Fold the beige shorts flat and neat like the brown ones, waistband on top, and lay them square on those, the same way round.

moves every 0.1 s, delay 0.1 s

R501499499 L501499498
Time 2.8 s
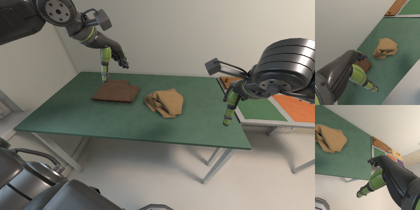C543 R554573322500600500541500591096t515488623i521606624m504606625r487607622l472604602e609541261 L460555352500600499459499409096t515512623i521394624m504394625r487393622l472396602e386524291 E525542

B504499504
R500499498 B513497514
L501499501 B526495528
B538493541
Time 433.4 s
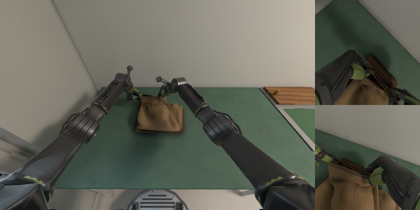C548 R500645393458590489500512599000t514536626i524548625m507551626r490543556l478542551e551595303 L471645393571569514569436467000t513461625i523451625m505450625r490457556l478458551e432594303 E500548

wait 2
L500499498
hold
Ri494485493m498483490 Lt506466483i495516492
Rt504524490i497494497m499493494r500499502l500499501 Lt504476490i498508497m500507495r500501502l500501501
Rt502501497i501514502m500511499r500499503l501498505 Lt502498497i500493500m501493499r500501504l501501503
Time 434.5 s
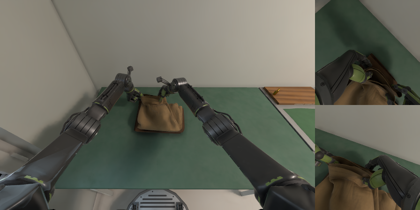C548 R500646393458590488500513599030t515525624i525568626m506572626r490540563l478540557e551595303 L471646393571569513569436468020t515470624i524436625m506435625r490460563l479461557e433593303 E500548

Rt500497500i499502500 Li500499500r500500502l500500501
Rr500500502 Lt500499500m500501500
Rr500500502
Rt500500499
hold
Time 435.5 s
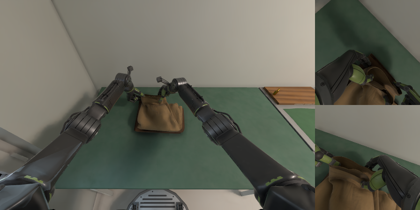C548 R500646394458590489500512599040t515520624i524574625m506574625r490540566l479539560e550594303 L471646393571569513569435468030t515475624i524431625m506431625r490460566l479461559e434593304 E500548

R501499501501500500500t500503500m500498500r500500497 L500498501
R500498501502500501500t500499500i500499500r500500497l501501498 L499498501
R500498501t500498501r500501498
R501499501501500500500l500501499 L500498500
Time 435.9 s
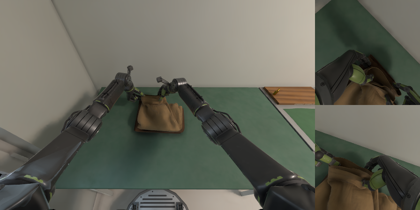C548 R500646395457590491499510600033t516523623i524571625m506572625r490540562l479539556e550594304 L471646394571569513569436468030t515475624i524431625m506431625r490460566l479461559e435591304 E500548

R501498501502500500500r500500501 L500499500
R501498501l500500501 L500498501
R501498501501500500500r500500502l500499502 L500498501
R500498501502500500500i500500501 L499498500
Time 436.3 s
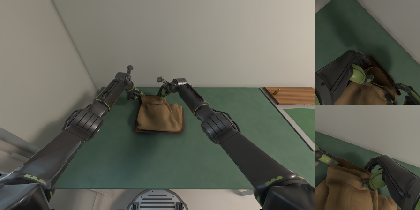C548 R500646396457590493499508600034t516522624i524571625m506572625r490540562l479540556e549594304 L471646395571569513569435468030t515476624i524431625m506431625r490460566l479461559e436590305 E500548

R500497501t500499500 L498496500501500500500
R500496502503500500500i500499500r500500501l500500501 L498494501502500500500
R500494503505500499500m500499500 L497492501504500500500
R501493504506500499500r500500501 L497490501505499500500
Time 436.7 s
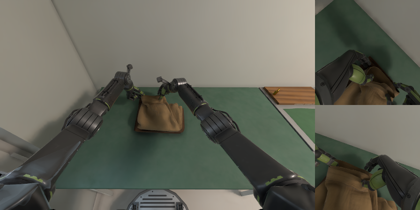C548 R500645398458590496499504600034t515522624i524571625m506572625r490541564l478539558e549593304 L470645397571569515569436466030t515476624i524431625m506431625r490460566l479461559e436590305 E500548

R502491504507500499500t500497500i500505500m500504500r500500502l500500501 L496488502505499500500
R502490502508500499500 L496487502506500500500
R502490500507500499500 L496487500506501501500e489502496
R502488498505501499500 L496486498506502501500e487501497
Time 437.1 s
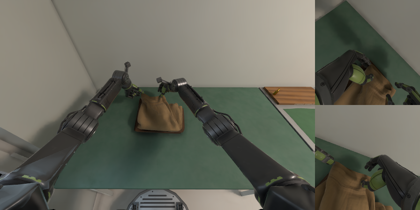C548 R501642401459591506499493600040t515519624i524575625m506575625r490540566l478539559e551595303 L468640398571568521570439461030t515476624i524431625m506431625r490460566l479461559e432592304 E500548

R502487497504501498500 L496486498506502500500
R503487497503500498500 L496487498505502500500
R503486498503500499500 L497487498505502500500
R504485497504500499500 L496486498506502500500
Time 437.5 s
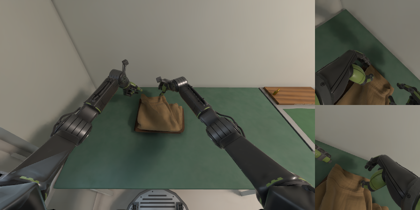C548 R502637401462592511500488599041t515519624i524575625m506575625r490541566l478539559e555598302 L466635398571566524569443455030t515476624i524431625m506431625r490460566l479461559e426594302 E500548

R505484496504500498500 L496486498506502501500
R505484496503500498500e510499500 L496487498505502501500
R505484496503500498500e509498501 L497488497505502500500
R504485496503500499500e507499500 L498489497504502500500
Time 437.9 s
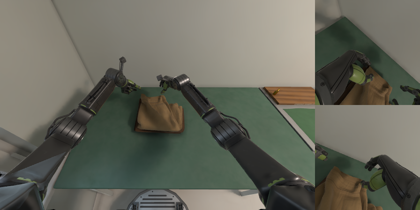C548 R504630400464592517500482598041t515519624i524575625m506575625r490541566l478539559e559598301 L465629398571565528568448448030t515476624i524431625m506431625r490460566l479461559e421595300 E500548

R504488496502500499500 L499491498503502500500
R503492496501500499500 L499494498502501500500
R501494497501500500500 L499496499
L500498499501500500500
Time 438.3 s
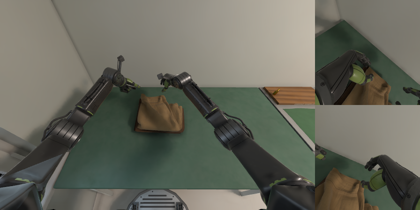C548 R505626399466592519500479598041t515519624i524575625m506575625r490541566l478539559e562599300 L464626398571564529567450445030t515476624i524431625m506431625r490460566l479461559e419596298 E500548

hold
hold
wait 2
B500496500
B501484500
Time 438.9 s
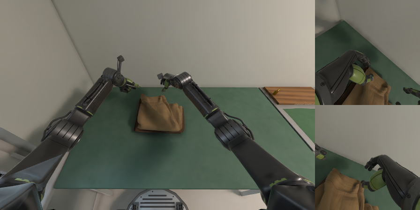C548 R505626399465592520500479598041t515519624i524575625m506575625r490541566l478539559e562599300 L464626398571564529567451444030t515476624i524431625m506431625r490460566l479461559e418596298 E500548

R502499499 B502469500
B503458500
B503456499
B503463499
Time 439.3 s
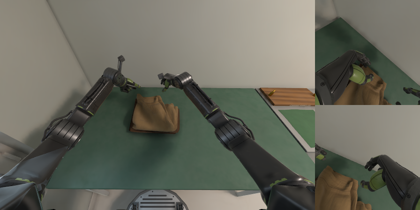C548 R507626399466592520500479598041t515519624i524575625m506575625r490541566l478539559e565599300 L466626398572563529566450444030t515476624i524431625m506431625r490460566l479461559e421596299 E500548

L495499499500500500500 B502477500
hold
hold
hold
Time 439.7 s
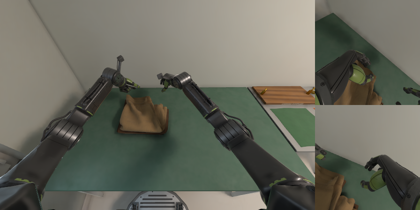C549 R503626399465591519500479598041t515519624i524575625m506575625r490541566l478539559e559599300 L462626397571564529567451444030t515476624i524431625m506431625r490460566l479461559e415596298 E500548

L502498498
hold
hold
hold
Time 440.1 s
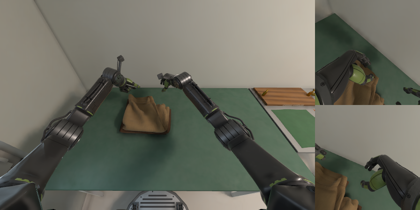C548 R505626399465592520500479598041t515519624i524575625m506575625r490541566l478539559e563599300 L464626398571564529567451444030t515476624i524431625m506431625r490460566l479461559e419596298 E500548

hold
hold
hold
Rt502501500i500502500
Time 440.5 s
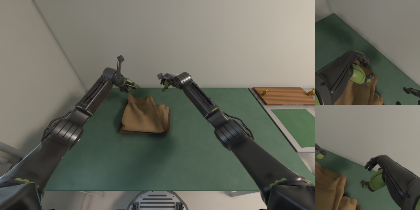C548 R505626399465592520500479598041t515519624i524575625m506575625r490541566l478539559e562599300 L464626398571564529567451444030t515476624i524431625m506431625r490460566l479461559e419596298 E500548

Rt523512499i501512501m500509502r500499504l501500501
Rt546533489i502542492m500529503r499504528l500499512
Rt548553472i502552482m499560490r494541552l494515536
Rt525562458i502548473m498561479r491593533l483556540
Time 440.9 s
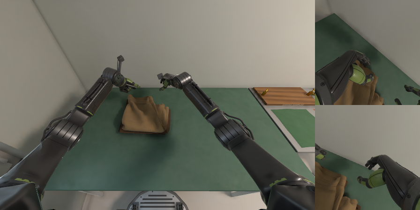C548 R505626399465592520500479598044t542531623i525594625m506588628r491539576l479538563e562599300 L464626398571564529567451444030t515476624i524431625m506431625r490460566l479461559e418596298 E500548

Rt493555459i501526481m498542477r492596499l481578513
Rt489531476i500512489m499517486r499559477l487564488
Rt488514491i500504495m500506493
Rt494504498r501505494l500508492
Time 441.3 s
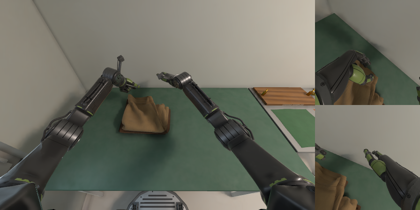C548 R505626399465592520500479598031t562600576i527641599m504651605r481640603l460614594e562599300 L464626397571564529567451444030t515476624i524431625m506431625r490460566l479461559e418596298 E500548

Rt496502500i500501499r500502498l501502497 Lt502499500i500498501
Lt523488499i501482501m500490503r500501503
Lt545469488i502458495m500470504r499497524l500502509
Rt500500501 Lt547451472i502443482m499441493r495463551l494484537
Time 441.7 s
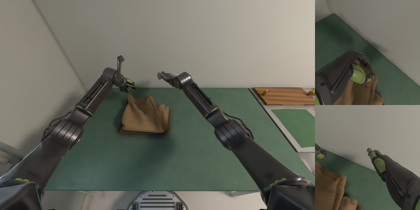C548 R505626399465592520500479598028t556604574i527643597m505650606r482645597l460622586e562599300 L464626397571564529567451444031t522473625i524425626m506428626r490460567l479461559e418596298 E500548

Lt524442459i501450474m498433476r493409536l483444541
Rt501499500 Lt495449460i500474482m498456479r494406505l480420514
Lt488471476i500490491m499478484r498441482l485439490
Rt499500500 Lt490488491i500493494m500491492l496474486
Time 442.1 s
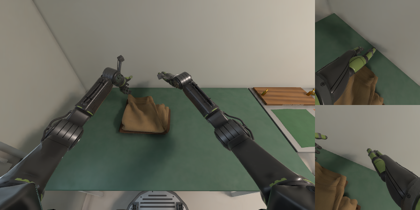C548 R505626399465592520500479598028t556604575i527643597m505650606r482645597l460622585e562599300 L464626398571564529567451444035t568409583i526363603m505355610r483379615l463408604e418596298 E500548

Lt494496498r500492493l501492492
Lt496499500i500497497r499494494l501494494
R501499498500499500500 L498499499501502501500t498499500i500498498m500499498l501496496
R501499497501498499500 L496499499503505503500m500499498
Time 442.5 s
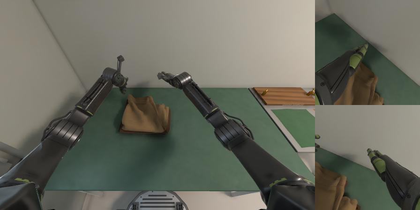C548 R505626399465592520500479598028t555604574i527643597m505650606r482645597l460622585e562599300 L464626397571564529567451444030t556396574i526357597m505346602r483357599l460379587e418596298 E500548

R500499496501497499500 L494499498504507504500m500500499
R500499495501496499500 L493499497505509504500
R500499494502495498500 L491499497506510505500t501500500m500501501
R499500493502495498500 L491500496506511506500i500501500
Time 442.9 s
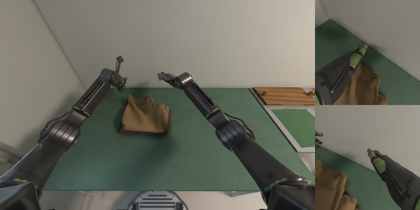C548 R505626398466592519495478597028t555604574i527643597m505650606r482645597l460622585e564599300 L461626397571566525563457435031t556396574i527355596m505346601r482355597l460377585e416596297 E500548

R499500493502495498500 L490500496506511506500t499500500
R500501494501495499500 L491500495506511505500i500501501
R500501494501494499500 L492501495506511505500
R499501493502494498500 L492501494506511506500
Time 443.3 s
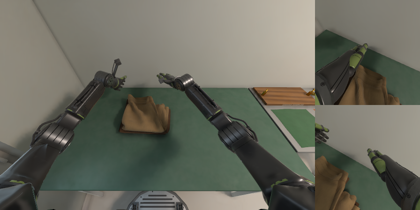C548 R505627395467592519487476596028t555604574i527643597m505650606r482645597l460622585e566600299 L457627396569570520554469422030t555396574i527356596m505347602r482355597l460377585e411596294 E500548

R499501493502495498500 L492502494506511506500
R499502493501495499500 L492502493506511505500
R499502493501495499500 L492502492507511505500
R499502493502495498500 L493502492507511506500
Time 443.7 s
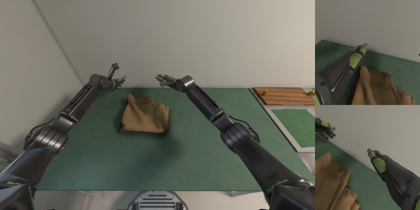C548 R504628393468593518478474594028t555604574i527643597m505650606r482645597l460622585e568600298 L453629393565574515541481411030t555396574i526357597m505347602r482355597l460377585e406597291 E500548

R499502493502495498500 L493503492506510506500
R499502494501495498500 L494503491506510505500
R499503493501495498500 L493504491506511505500
R498503493502495499500 L493505490506511506500
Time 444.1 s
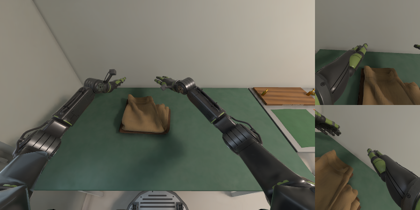C548 R503629390469593518470472591028t555604574i527643597m505650606r482645597l460622585e570601297 L449630390561578512527493404030t555396574i526357597m505347602r482355597l460377585e402597288 E500548

R498504493502495499500 L493505490506511506500
R498503493501495498500 L494504490506511506500
R497503492501495498500 L494504489506511506500
R497504492502495499500 L495505489506511505500
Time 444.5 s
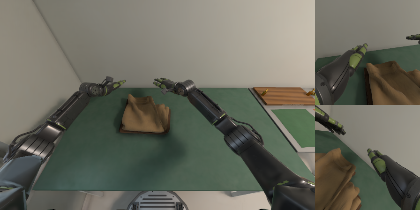C548 R502631388470594518462471588028t555604574i527643597m505650606r482645597l460622585e571602296 L446633386556583509511504401030t555396574i526357597m505347602r482355597l460377585e398598284 E500548

R498505492502495499500 L494505489506511505500
R498504493501495498500 L495505488506511506500
R497504493501494498500 L495505488506511506500
R497505492502494499500 L495506488506511505500e493498494
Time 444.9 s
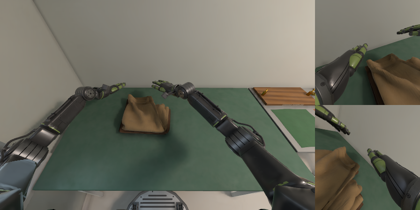C548 R501634385471594518455470584028t555604574i527643597m505650606r482645597l460622585e572602295 L443636381550586508493514401030t555396574i526357597m505347602r482355597l460377585e394598281 E500548

R497505492502495499500 L495506488506511505500e494499494
R497505492501495498500 L495506488506511506500
R497506492501495498500 L496506487506511506500
R497506492502495498500 L495506487506511506500
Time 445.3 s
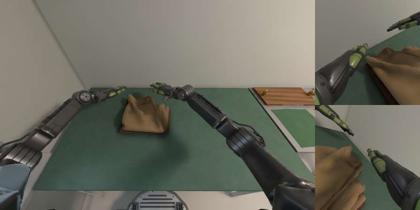C548 R499636382472594518447469579028t555604574i527643597m505650606r482645597l460622585e573603295 L440640376544589508475521405030t555396574i526357597m505347602r482355597l460377585e392598277 E500548

R496506492502495499500 L495506487506511506500
R495506492501495499500 L496507487506511506500
R495507492502494498500 L496506486506511506500
R493508491502492498500 L496507484507510506500
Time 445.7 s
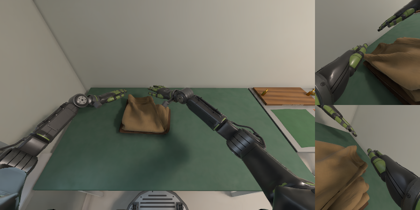C548 R497640379473595518441469574028t555604574i527643597m505650606r482645597l460622585e573604294 L438643371537592510458527413030t555396574i526357597m505347602r482355597l460377585e390599274 E500548

R488510490503490498500 L496508481508509507500
R483511490503490499500 L496510478508509507500
R482514490503490499500 L496511478508509507500
R485517492503490498500 L498513481507508507500
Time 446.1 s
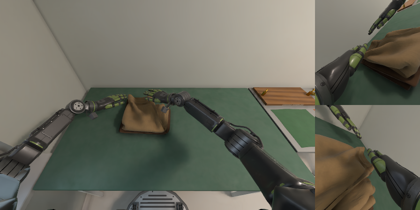C548 R492645375473595518430468564028t555604575i527643597m505650606r482645597l460622585e571604294 L435647364530594516443531424030t555396574i526357597m505347602r482355597l460377585e386601267 E500548

R491519495503491498500 L499514488506506506500
R496519497502494499500 L500515494505504504500
R499520498 L501517497
R501518499 L501516499500501500500
